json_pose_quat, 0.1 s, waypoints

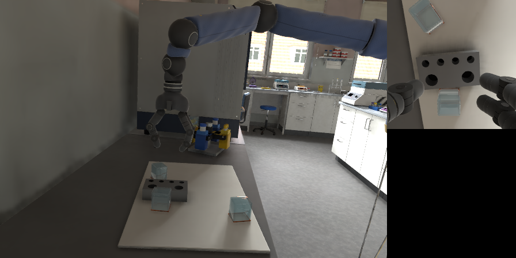R 952 -108 193, 0 0 -100, -98 18 0, 68, tips 0 -46 176, 15 44 178, -15 44 178. Base. Camera 934 781 463, -6 -97 -24, -100 5 7
{"arm": {"position": [0.952, -0.108, 0.193], "rotation": [0.001, 0.642, -0.767, 0.000], "gripper": 0.068, "thumb": [0.000, -0.046, 0.176], "index": [0.015, 0.044, 0.178], "middle": [-0.015, 0.044, 0.178]}, "base": [0.000, 0.000, 0.000]}

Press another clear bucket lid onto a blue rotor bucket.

{"arm": {"position": [0.958, -0.081, 0.184], "rotation": [-0.005, 0.627, -0.779, 0.002], "gripper": 0.069, "index": [0.015, 0.045, 0.178], "middle": [-0.015, 0.045, 0.178]}, "base": [-0.001, 0.000, 0.000]}
